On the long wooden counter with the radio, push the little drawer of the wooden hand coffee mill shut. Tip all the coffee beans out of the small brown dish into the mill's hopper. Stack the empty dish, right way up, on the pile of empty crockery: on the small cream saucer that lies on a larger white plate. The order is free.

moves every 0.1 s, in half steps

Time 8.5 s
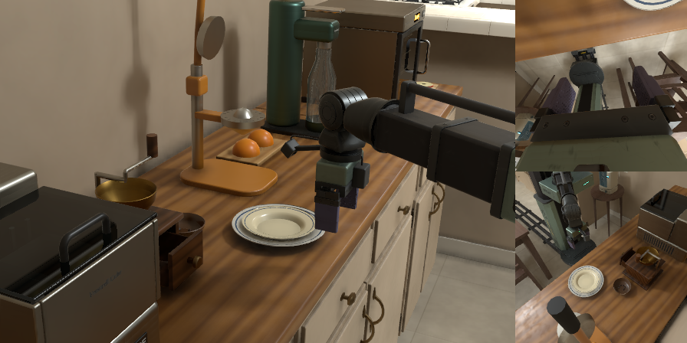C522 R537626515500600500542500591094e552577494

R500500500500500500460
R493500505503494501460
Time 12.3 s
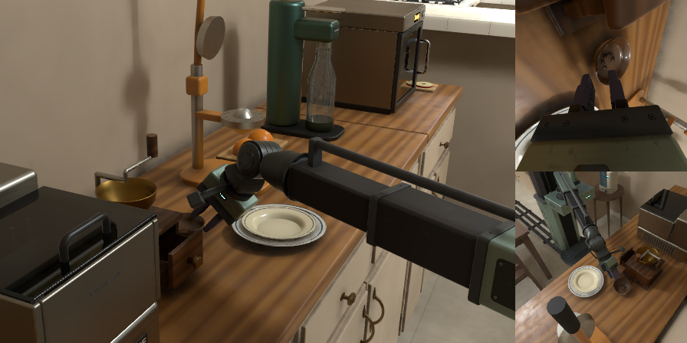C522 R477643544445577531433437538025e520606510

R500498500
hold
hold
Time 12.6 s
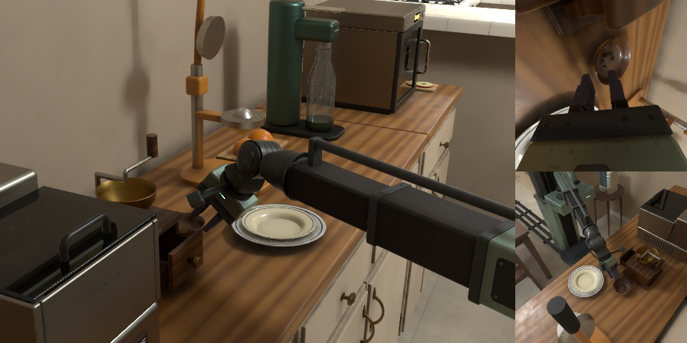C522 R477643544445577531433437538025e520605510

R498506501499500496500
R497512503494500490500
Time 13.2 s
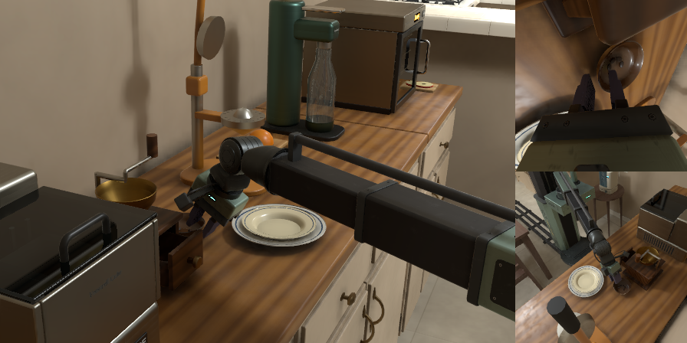C522 R475649546460589523423454544025e512605515

R495516504490500480500
R496510501493500488500
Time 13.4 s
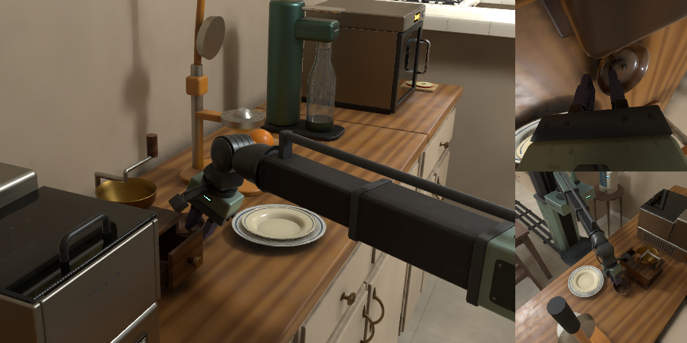C522 R474650546466592520420460545019e509605518

R498506501495500493500
R498502501499500498494
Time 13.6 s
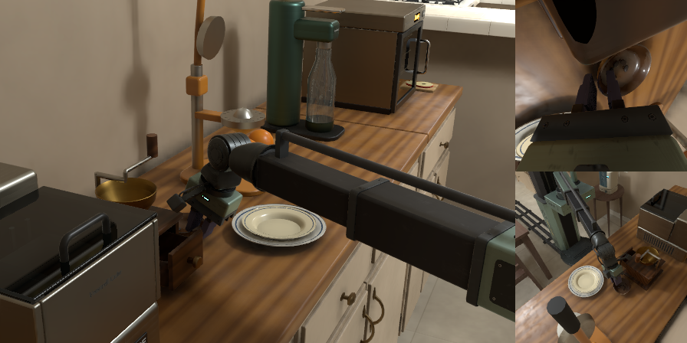C522 R474651546468593519419463546013e507605519

hold
R500500500500500500496
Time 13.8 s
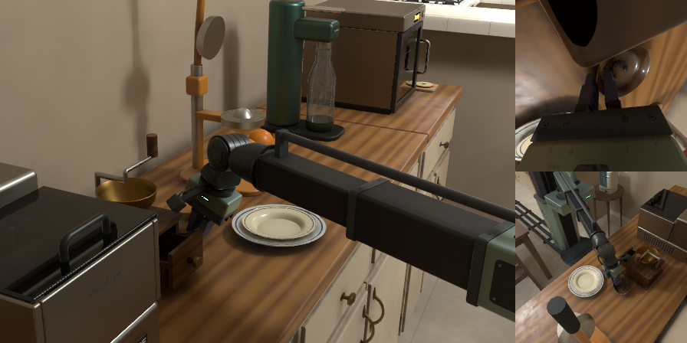C522 R474651546467593519419462546008e507605519

hold
R500500500500500500497
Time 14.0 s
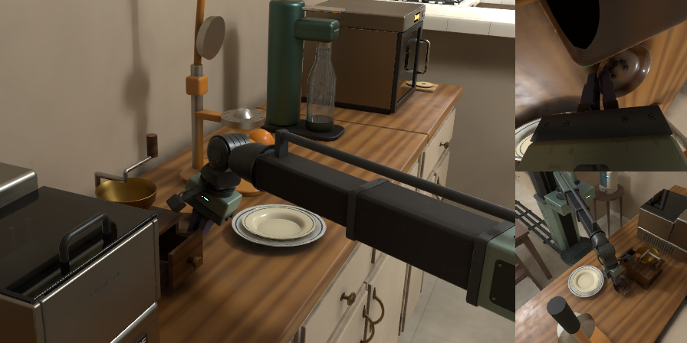C522 R474651546468593519419463546007e507605519

hold
R500492500e500492500
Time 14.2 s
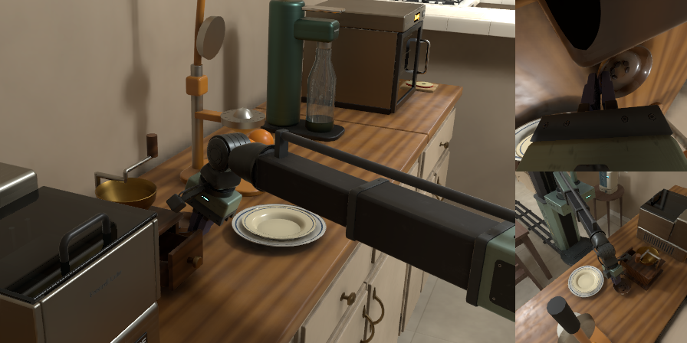C522 R474650546468593519419463546007e507605519

R500478500e500478500
R500462500e502464499
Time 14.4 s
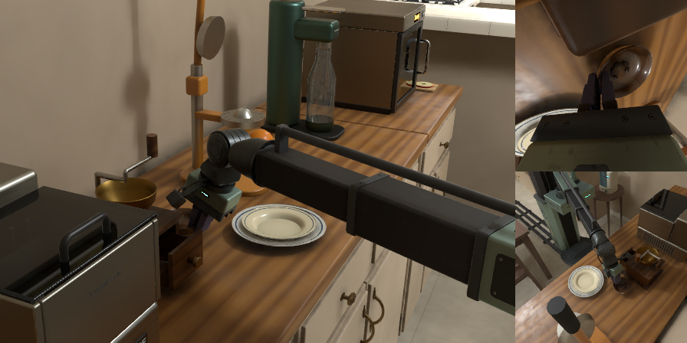C522 R474647546468593519419463546007e507603519

R500448500e504456499
R500442500e507456497
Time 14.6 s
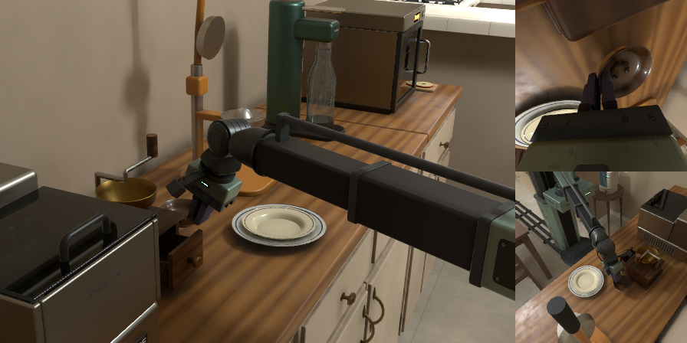C522 R474642546467592519420462546007e507598519

R500442500e506456498
R500444500e504456499
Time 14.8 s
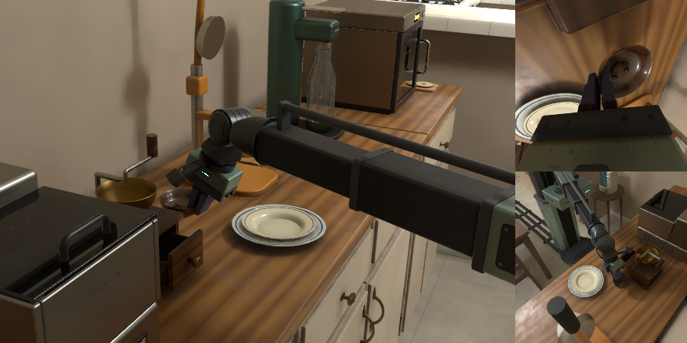C522 R474637546466592520420461545007e508593519

R500446500e502458499
R500450500e500458500
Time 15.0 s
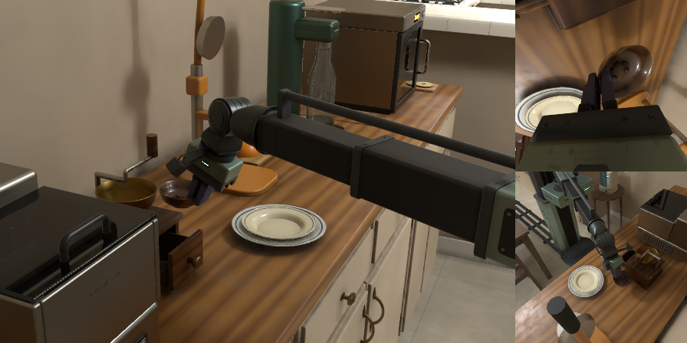C522 R474632546466592519420461546007e508588519

R500460500e497460503
hold
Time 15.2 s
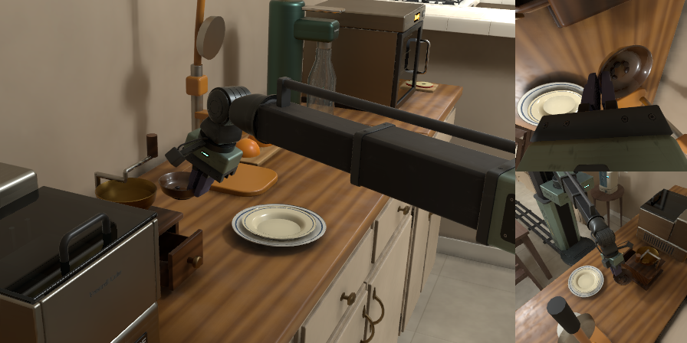C522 R474628546467593519419462546007e507584519

hold
R500502500
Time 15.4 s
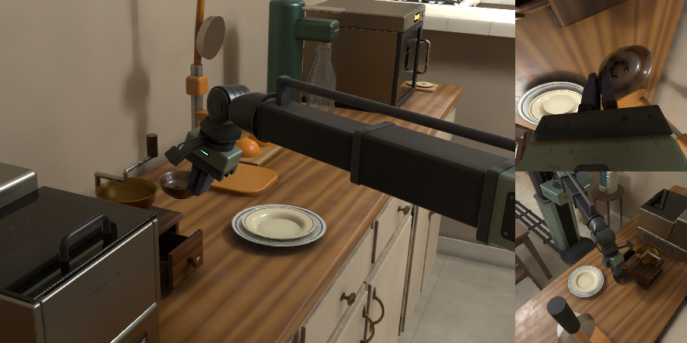C522 R474628546468593519419463546007e507583519

hold
hold
R503494486501500508500
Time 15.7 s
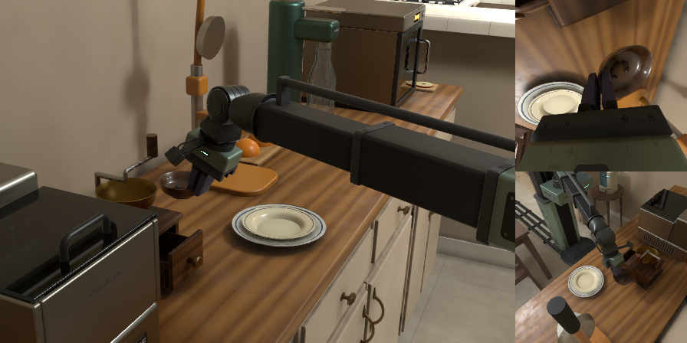C522 R474628546468593519419463546007e507583519

R508490471503500514500
R514482454504502522500
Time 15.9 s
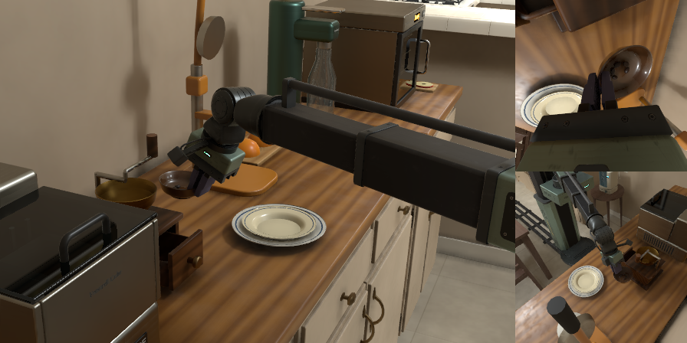C522 R475627543463591520421458545007e510583515

R515474438504502533500
R515464423501502540500
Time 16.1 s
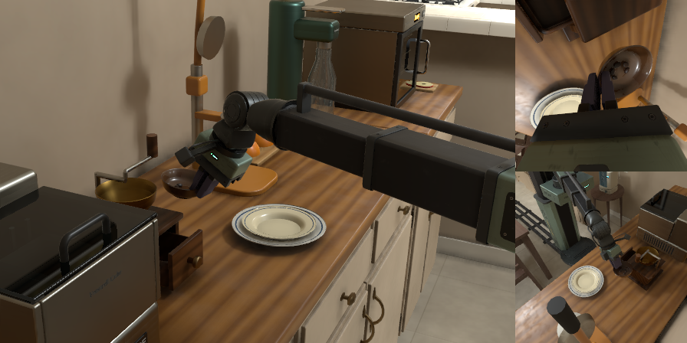C522 R476625537453585522427448545007e517583508

R510458417498502546500
R494454414495500547500
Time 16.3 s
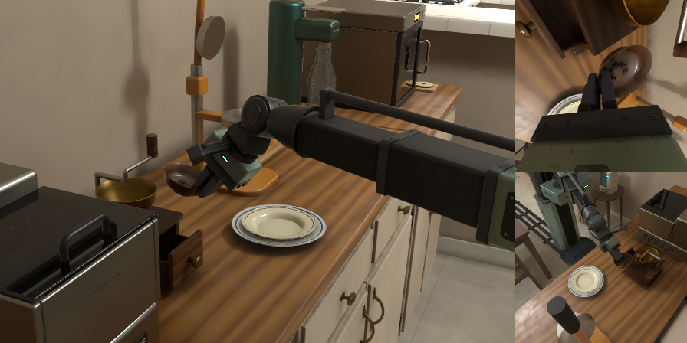C522 R478620528439576522438437546007e525583499

R476450415492498546500
R454452421492496540500
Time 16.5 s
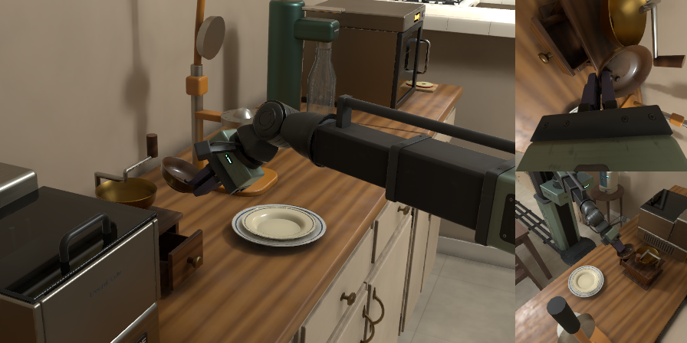C522 R475615518427565519449429548007e529583491

R438454430492494535500
R424458442493492531500
